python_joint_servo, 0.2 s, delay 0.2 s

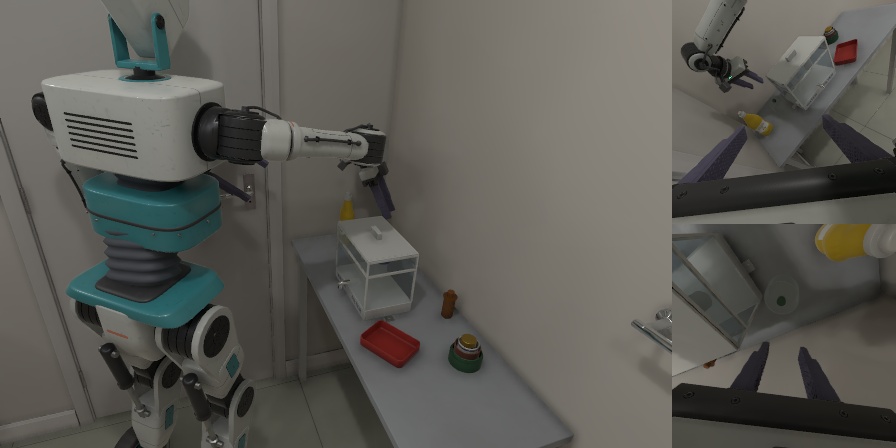R joints 76 39 -88 63 -121 89 -66, 581 -425 179, 3 -44 -90, 100 7 0, 50. L joints 7 1 -30 137 32 -91 131, 355 -72 305, 33 -75 -57, -90 -8 -42, 128. Torso joints 392. Camera -653 -699 773, 83 31 -46, 36 -93 4
right.servo_j([1.325, 0.672, -1.534, 1.104, -2.117, 1.557, -1.156])
right.gripper.move(0.050)
left.servo_j([0.127, 0.017, -0.531, 2.390, 0.555, -1.587, 2.292])
left.gripper.move(0.128)
torso.move(0.392)

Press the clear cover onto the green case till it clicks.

right.servo_j([1.211, 0.556, -1.552, 1.025, -2.137, 1.511, -0.969])
left.servo_j([0.127, 0.017, -0.530, 2.390, 0.557, -1.587, 2.291])
